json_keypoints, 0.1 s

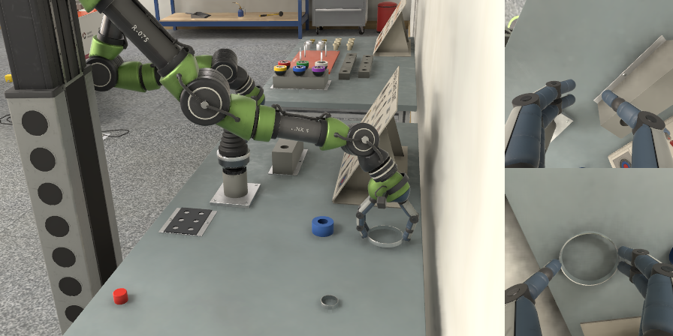R 692 -162 24, -1 0 -100, -97 23 1, 77, tips 0 -47 145, 12 47 146, -12 47 146. L 344 259 101, 0 0 -100, 90 45 0, 36, tips 0 27 145, 12 -26 147, -12 -26 147. Base. Camera 523 -1303 706, -11 91 -41, 99 9 -5
{"right": {"points": [692.5, -162.3, 143.8, 738.9, -173.2, 23.5, 644.9, -150.9, 24.1], "thumb": [0.0, -47.1, 145.4], "index": [11.5, 46.6, 146.4], "middle": [-11.5, 46.6, 146.4]}, "left": {"points": [344.3, 259.8, 220.9, 369.3, 271.6, 100.9, 319.6, 246.9, 100.9], "thumb": [0.0, 26.6, 145.5], "index": [11.5, -26.2, 146.6], "middle": [-11.5, -25.8, 146.7]}, "base": [0.0, 0.0, 0.000]}

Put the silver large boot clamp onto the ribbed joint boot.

{"right": {"points": [671.8, -133.4, 185.8, 711.0, -142.2, 65.6, 631.1, -124.4, 66.1], "thumb": [0.0, -42.1, 145.4], "index": [11.5, 41.7, 146.4], "middle": [-11.5, 41.9, 146.4]}, "left": {"points": [343.6, 259.8, 221.0, 368.6, 271.6, 101.0, 319.1, 247.0, 101.0], "thumb": [0.0, 26.5, 145.4], "index": [11.5, -25.5, 146.8], "middle": [-11.5, -25.9, 146.7]}, "base": [0.2, 0.0, 0.000]}
